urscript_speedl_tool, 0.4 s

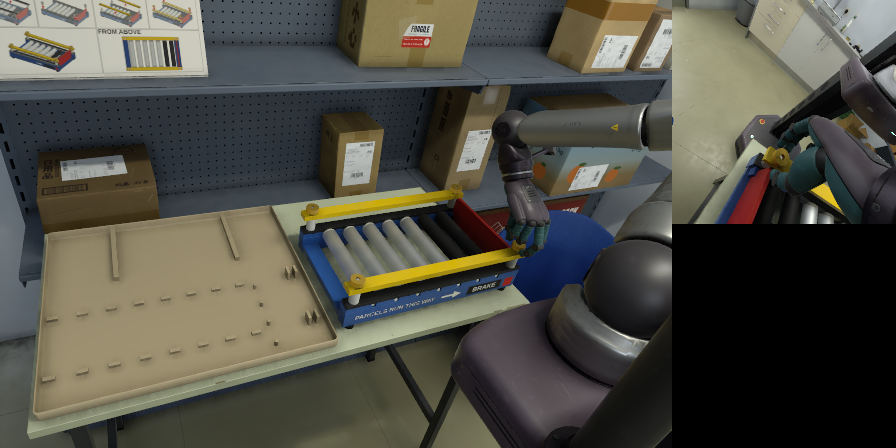R 463 581 786, -1 100 1, 42 1 -91, 34, tips 15 22 124, 23 72 126, 7 72 126, -10 41 66, -21 40 59. Base. Camera 710, 8 59 80, 99 -13 0

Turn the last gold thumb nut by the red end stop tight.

speedl(in_tool([-0.004, 0.001, -0.002, 0.01, -0.01, -1.95]), a=5)
rq_move(164)
set_thumb([0.000, 0.000, 0.000])
set_index([0.000, 0.000, 0.000])
set_middle([0.000, 0.000, 0.000])
set_ring([0.000, 0.000, 0.000])
set_little([-0.001, -0.002, 0.002])
set_base([0.000, 0.000, 0.000])
